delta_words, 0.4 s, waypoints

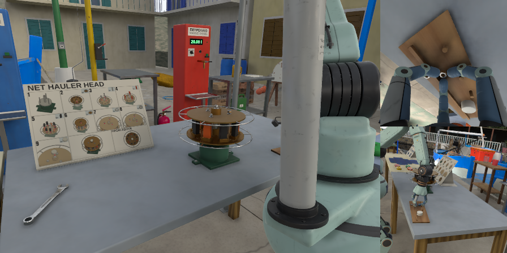R 443 392 915, 6 99 -12, 54 7 84, 17, tips 0 -17 133, 14 8 132, -14 8 133. Base. Camera 403, 1 31 95, 100 -2 0

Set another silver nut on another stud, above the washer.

R right 0 close 7t500502500i497499499m502499499
